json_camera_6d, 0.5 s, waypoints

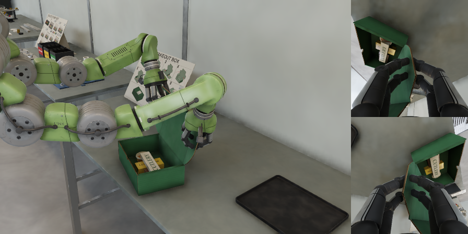R 61 78 1110, -12 61 78, -99 -13 -5, 0, tips 18 -7 146, 18 6 146, -18 9 146, -18 -5 146. L -55 -39 1355, 23 97 3, 69 -18 71, 0, tips 18 7 146, 18 -6 145, -18 -8 146, -18 5 146. Base. Camera 1522, 1 -91 -42
{"right": {"position": [0.061, 0.078, 1.110], "rotation": [-0.067, 0.781, -0.621, -0.991, -0.126, -0.052], "gripper": 0.000, "thumb": [0.018, -0.007, 0.146], "index": [0.018, 0.006, 0.146], "middle": [-0.018, 0.009, 0.146], "ring": [-0.018, -0.005, 0.146]}, "left": {"position": [-0.055, -0.039, 1.355], "rotation": [-0.691, 0.145, 0.708, 0.685, -0.181, 0.706], "gripper": 0.000, "thumb": [0.018, 0.007, 0.146], "index": [0.018, -0.006, 0.145], "middle": [-0.018, -0.008, 0.146], "ring": [-0.018, 0.005, 0.146]}, "base": [0.000, 0.000, 0.000]}

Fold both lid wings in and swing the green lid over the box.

{"right": {"position": [0.037, 0.072, 1.107], "rotation": [-0.392, 0.712, -0.582, -0.918, -0.261, 0.298], "gripper": 0.000, "thumb": [0.018, 0.009, 0.137], "index": [0.018, -0.015, 0.134], "middle": [-0.018, -0.014, 0.134], "ring": [-0.018, 0.019, 0.132]}, "left": {"position": [-0.072, -0.036, 1.336], "rotation": [-0.871, 0.223, 0.437, 0.365, -0.299, 0.882], "gripper": 0.000, "thumb": [0.018, -0.009, 0.138], "index": [0.018, 0.015, 0.133], "middle": [-0.018, 0.014, 0.134], "ring": [-0.018, -0.015, 0.133]}, "base": [0.000, 0.000, 0.000]}
